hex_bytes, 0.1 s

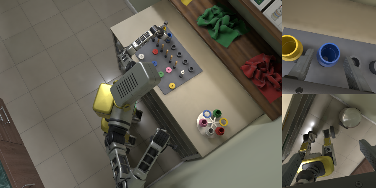R 98 1193 137, 0 100 0, -23 0 -97, 110. L 229 1556 1033, 55 77 33, 51 0 -86, 57. Base. Camera 1666, 1 95 32, 100 -1 0

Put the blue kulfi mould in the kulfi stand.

80080080080080080000080380184D8008008007AA800800800
